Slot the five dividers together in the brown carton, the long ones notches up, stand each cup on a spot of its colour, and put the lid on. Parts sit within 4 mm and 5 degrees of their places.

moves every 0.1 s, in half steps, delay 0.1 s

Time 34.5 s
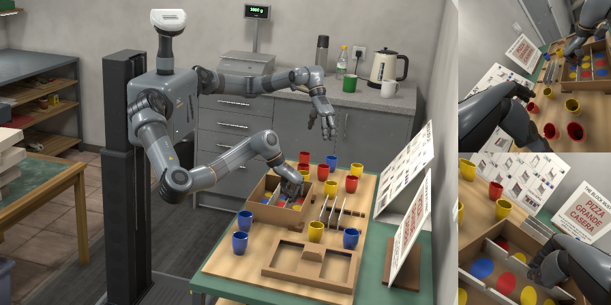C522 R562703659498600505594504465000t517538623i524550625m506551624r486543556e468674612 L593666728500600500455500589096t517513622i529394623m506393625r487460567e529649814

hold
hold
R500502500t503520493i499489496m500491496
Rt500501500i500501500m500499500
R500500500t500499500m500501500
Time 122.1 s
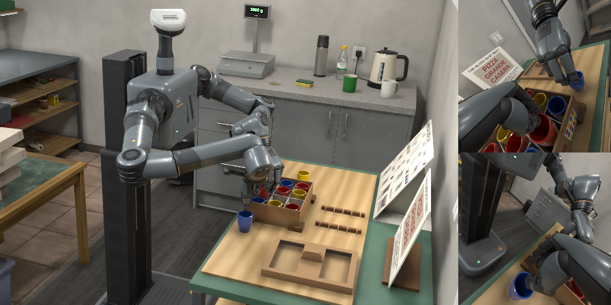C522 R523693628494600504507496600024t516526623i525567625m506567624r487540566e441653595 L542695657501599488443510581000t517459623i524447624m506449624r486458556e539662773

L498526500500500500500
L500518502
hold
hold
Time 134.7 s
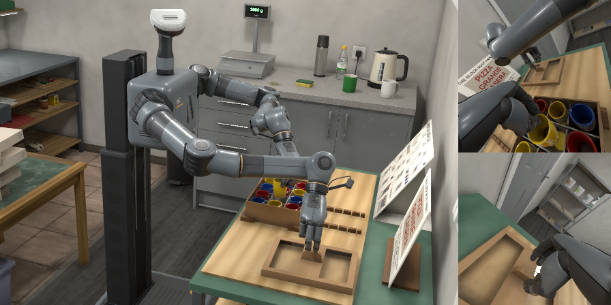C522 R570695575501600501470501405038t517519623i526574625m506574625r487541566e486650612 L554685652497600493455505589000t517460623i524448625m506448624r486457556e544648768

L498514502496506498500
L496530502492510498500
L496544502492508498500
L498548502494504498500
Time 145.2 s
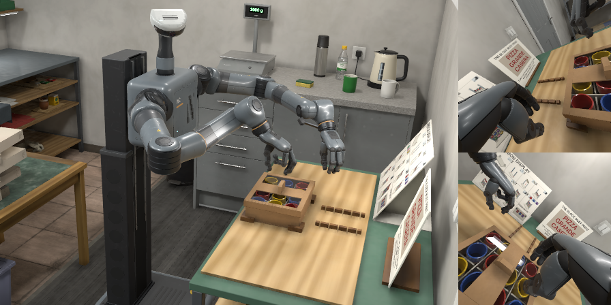C522 R547670648501600497596498471040t517518624i526575625m506575624r487540567e455639595 L598687690499599488460510591024t516473623i525432624m506433624r487459567e541643793

R480472470
R492486484
hold
hold
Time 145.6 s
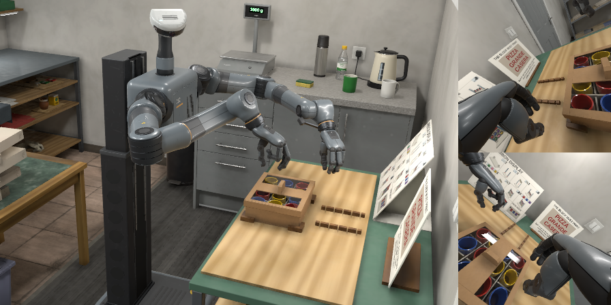C522 R543665643501600497596498471040t517518624i526575625m506575624r487540567e450636593 L598687690499599488460510591024t516473623i525432624m506433624r487459567e541643793

hold
hold
hold
hold
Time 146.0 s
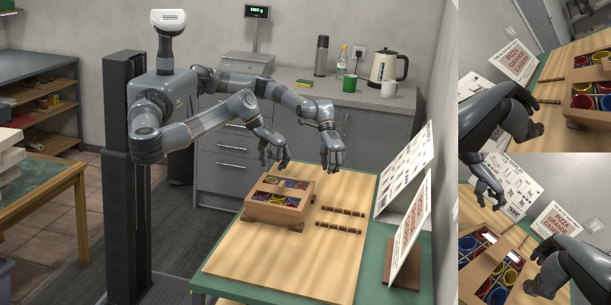C522 R543665643501600497596498471040t517518624i526575625m506575624r487540567e450636593 L598687690499599488460510591024t516473623i525432624m506433624r487459567e541643793

hold
hold
hold
hold
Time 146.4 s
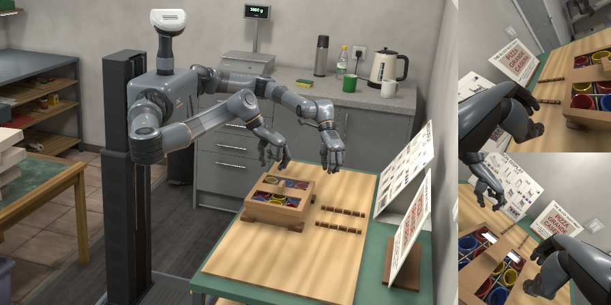C522 R543665643501600497596498471040t517518624i526575625m506575624r487540567e450636593 L598687690499599488460510591024t516473623i525432624m506433624r487459567e541643793

hold
hold
hold
hold
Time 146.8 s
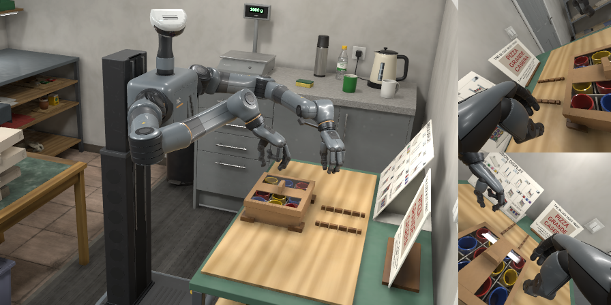C522 R543665643501600497596498471040t517518624i526575625m506575624r487540567e450636593 L598687690499599488460510591024t516473623i525432624m506433624r487459567e541643793

done
